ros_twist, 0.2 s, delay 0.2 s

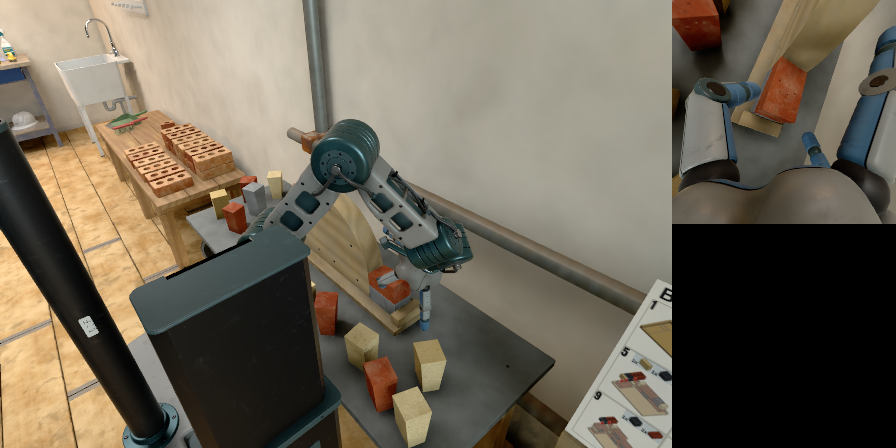R -50 -447 144, 60 -16 -79, -28 -96 -2, 87, tips 0 -53 157, 125 0 137, 0 53 157, -125 0 137. Base. Camera -572 113 821, 68 -48 -56, -61 -79 -7

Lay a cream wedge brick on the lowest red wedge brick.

twist: {linear: {x: -0.094, y: 0.032, z: 0.010}, angular: {x: 0.47, y: 0.57, z: -0.99}}
gripper: {position: 0.088}
thumb: {thumb_x: 0.000, thumb_y: 0.000, thumb_z: 0.000}
index: {index_x: 0.000, index_y: 0.000, index_z: 0.000}
middle: {middle_x: 0.000, middle_y: 0.000, middle_z: 0.000}
ring: {ring_x: 0.000, ring_y: 0.000, ring_z: 0.000}
cmd_vel: {linear: {x: 0.000, y: 0.000}, angular: {z: 0.00}}
